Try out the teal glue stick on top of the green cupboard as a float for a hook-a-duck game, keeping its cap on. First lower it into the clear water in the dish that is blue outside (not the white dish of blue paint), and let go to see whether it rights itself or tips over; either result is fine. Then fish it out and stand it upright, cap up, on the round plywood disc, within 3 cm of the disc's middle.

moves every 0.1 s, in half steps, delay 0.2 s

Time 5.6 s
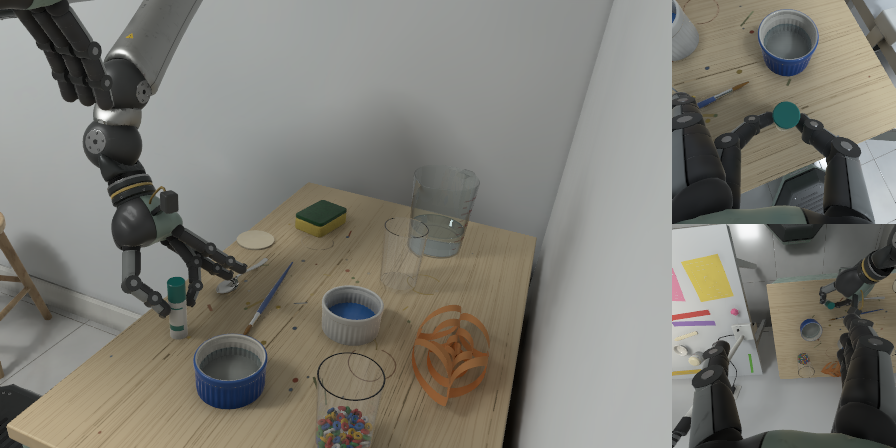C528 R434540367499600500537500593126t500425645i523574647m500574647r477574647e358463351 L454615402545577454429500430021t500521645i523402633m500482647r477401633e441514494

L498484500t500492497i500505504r500506505
L498470500i500504503r500506505
L502450496r500507505e492464502
L510436488i500502501
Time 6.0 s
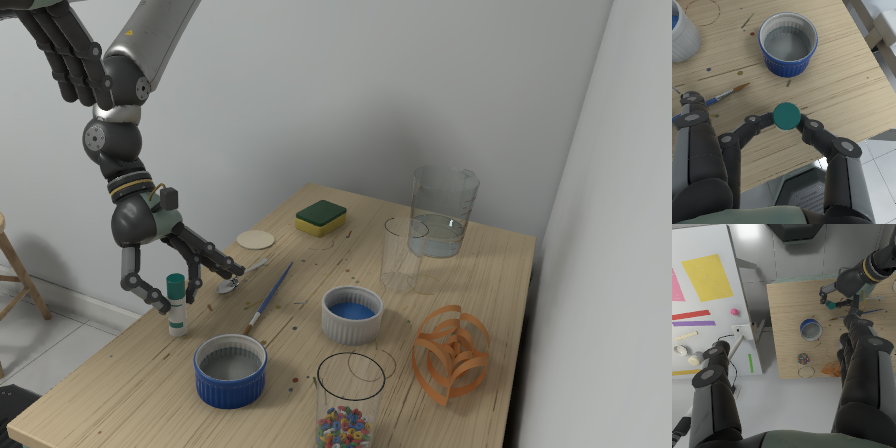C528 R434540367499600500537500593126t500425645i523574647m500574647r477574647e358463351 L454613402545577454429500430019t500520644i523409638m500483646r477405635e441513494

L529436469500504500500r500504503
L548448450500506500500i500502501r500505503
L564470438500506500500i500504502r500504502
L566492434500508500500i500505503r500501501
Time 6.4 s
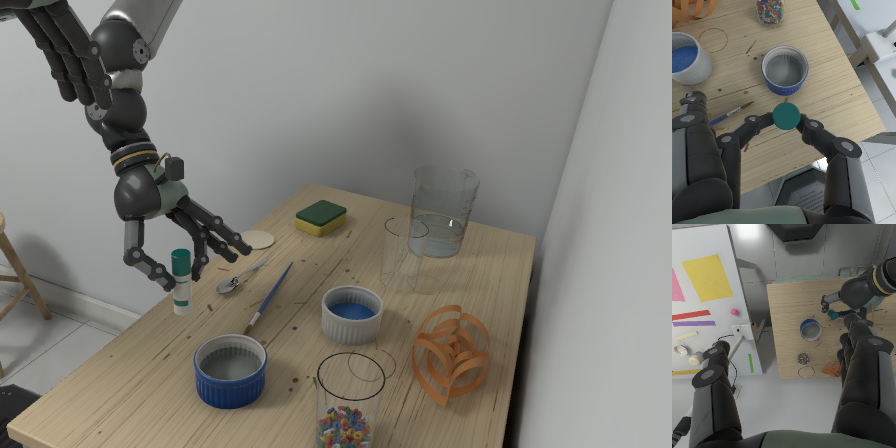C528 R433540367499600500537500593126t500425645i523574647m500574647r477574647e358463351 L459601397545576453428500431019t500520644i523411640m500483646r477411640e439506495

L560500440500508500500i500505503r500502501
L548498450500506500500
L533498465r500501500
L519498479r500501500
